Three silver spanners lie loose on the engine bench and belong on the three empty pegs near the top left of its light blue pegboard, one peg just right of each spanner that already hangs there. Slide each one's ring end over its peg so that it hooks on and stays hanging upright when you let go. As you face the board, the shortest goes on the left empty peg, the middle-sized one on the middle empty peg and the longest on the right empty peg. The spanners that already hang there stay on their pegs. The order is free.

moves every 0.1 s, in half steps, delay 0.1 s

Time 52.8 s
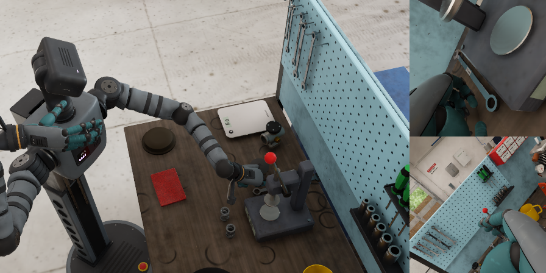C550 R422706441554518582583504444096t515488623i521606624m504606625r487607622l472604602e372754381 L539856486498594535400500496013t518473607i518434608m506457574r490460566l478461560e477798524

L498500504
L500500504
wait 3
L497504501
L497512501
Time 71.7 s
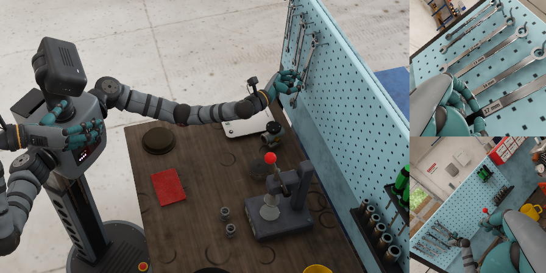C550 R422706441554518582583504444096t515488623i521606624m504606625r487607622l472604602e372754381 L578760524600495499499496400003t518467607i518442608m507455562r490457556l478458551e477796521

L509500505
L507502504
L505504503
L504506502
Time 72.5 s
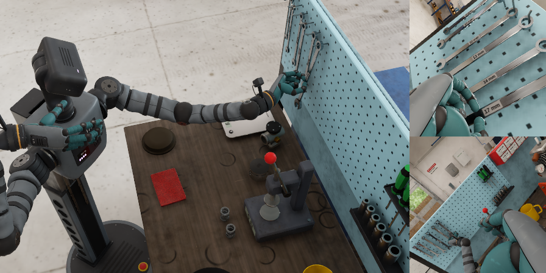C550 R422706441554518582583504444096t515488623i521606624m504606625r487607622l472604602e372754381 L582763525600495499499496400003t518467607i518442608m507455562r490457556l478458551e478793520

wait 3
L495498502
hold
hold
L495500502t501495497i501504499
Lt500498499i500501500
Lt500501500i500499500
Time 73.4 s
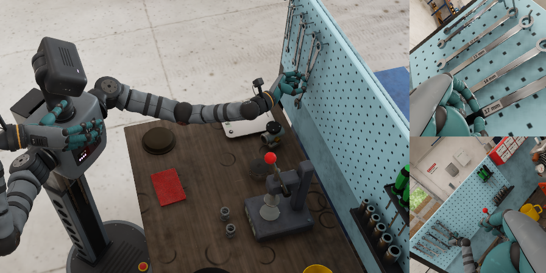C550 R422706441554518582583504444096t515488623i521606624m504606625r487607622l472604602e372754381 L582763525600495499499496400003t518467607i518442608m507455562r490457556l478458551e478794520

Lt500502500
Lt501502500i500498499
Lt500503500i499497500
Lt500505501i499493500m500501502r500501502l500501501
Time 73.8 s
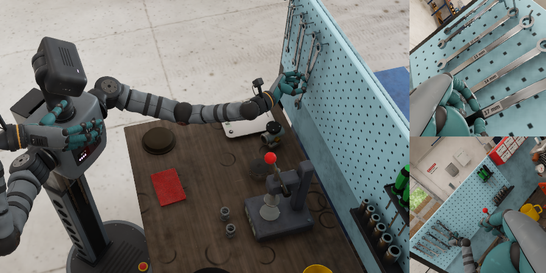C550 R422706441554518582583504444096t515488623i521606624m504606625r487607622l472604602e372754381 L582763525600495499499496400006t518468607i518441608m507455562r490457556l478458551e478794520

Lt499504500i499493500m500502507r500502503l500502503
Lm500502507r500503504l501503504
Lm500501507r500501506l501501505
Lm500500505
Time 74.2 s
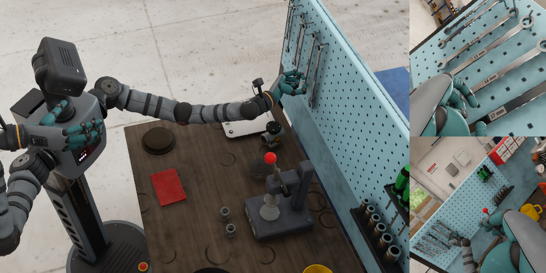C550 R422706441554518582583504444096t515488623i521606624m504606625r487607622l472604602e372754381 L582763525600495500499496400013t517473607i517433608m507457569r490460560l479461555e478794520

Lr500500504l500500503
Lm500499502
Lr500500502l500500502
hold
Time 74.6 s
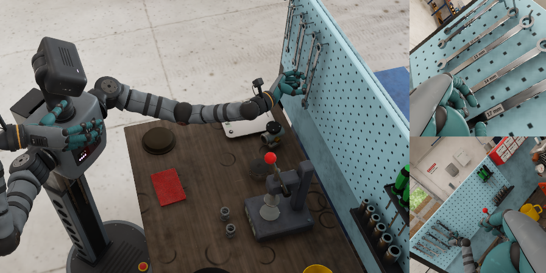C550 R422706441554518582583504444096t515488623i521606624m504606625r487607622l472604602e372754381 L582763525600495499499496400014t517473607i517433608m507457574r490460565l479461559e478794520

hold
hold
L495498502
L488498501
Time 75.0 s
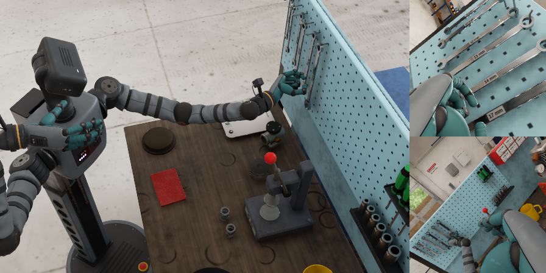C550 R422706441554518582583504444096t515488623i521606624m504606625r487607622l472604602e372754381 L582763525600495499499496400014t517473607i517433608m507456574r490459566l479461560e478794520

L480498498
L467500494
L454502489t500503500i500498500e491530509
L438504485t499507500i499493499
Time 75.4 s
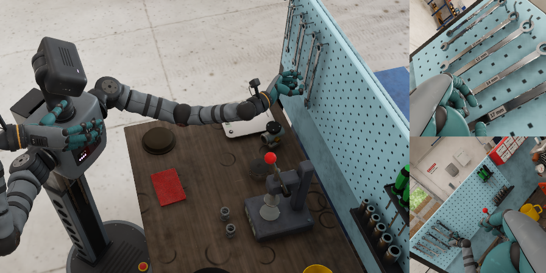C550 R422706441554518582583504444096t515488623i521606624m504606625r487607622l472604602e372754381 L577763524600495499499496400014t517473607i517433608m507456574r490459566l479461560e476799522

L427508483
L418512479
L415514477i500499500
L417514478
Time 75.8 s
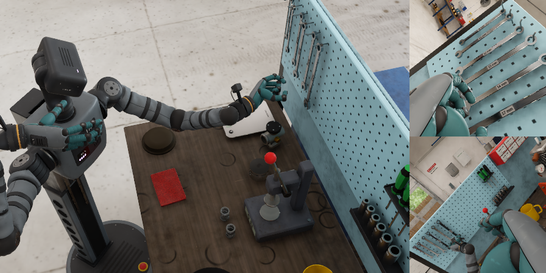C550 R422706441554518582583504444096t515488623i521606624m504606625r487607622l472604602e372754381 L561765520600495499499496400024t516480607i516426607m507456574r490459566l479461560e470811524

L425512480e476534503
L442508485e483522502
L464506492
L481504497
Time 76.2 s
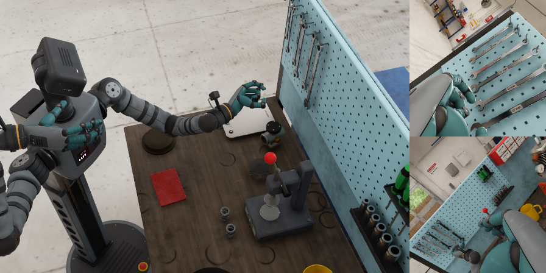C550 R421706441554518582583504444096t515488623i521606624m504606625r487607622l472604602e372754381 L546767516600495499499496400024t516480607i516426607m507456574r490459566l479461560e466816525

hold
hold
hold
hold
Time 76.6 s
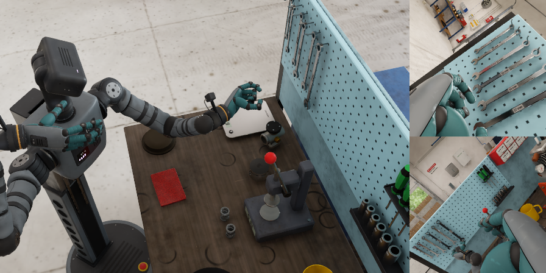C550 R422706441554518582583504444096t515488623i521606624m504606625r487607622l472604602e372754381 L545768515600495500499496400024t516480607i516426607m507456574r490459566l479461560e465817525

hold
L499498502
hold
hold
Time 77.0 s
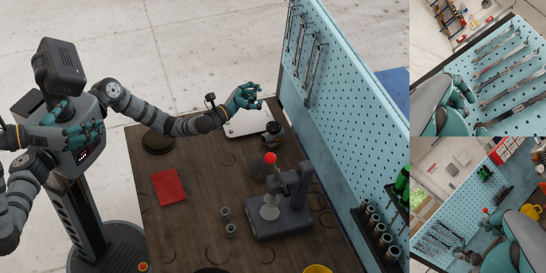C550 R422706441554518582583504444096t515488623i521606624m504606625r487607622l472604602e372754381 L545768515600495500499496400024t516480607i516426607m507456574r490459566l479461560e466817525

L499500502
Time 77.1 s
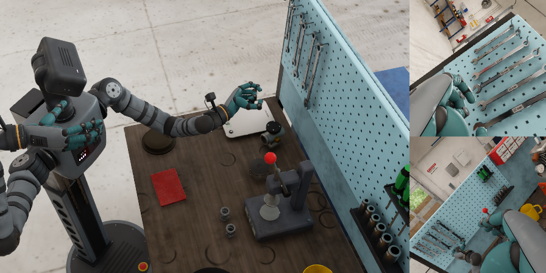C550 R422706441554518582583504444096t515488623i521606624m504606625r487607622l472604602e372754381 L545768515600495500499496400024t516480607i516426607m507456574r490459566l479461560e466817525

hold
hold
hold
hold
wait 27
done
